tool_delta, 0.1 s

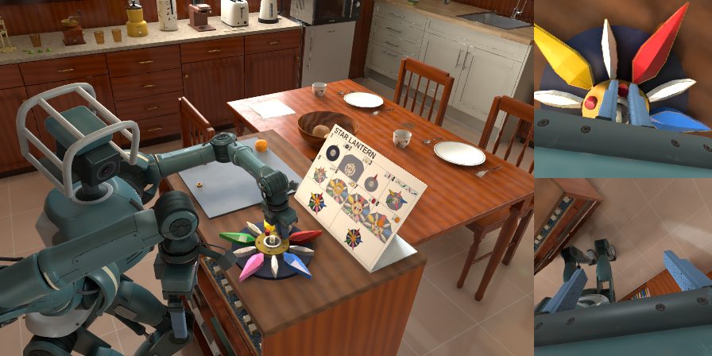R -133 632 530, 0 100 0, -1 0 -100, 110. L 70 864 1003, 16 98 14, 65 1 -76, 15. Base. Camera 911, 1 55 83, 100 -2 0

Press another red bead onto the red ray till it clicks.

L498500509500500500485 B500500500
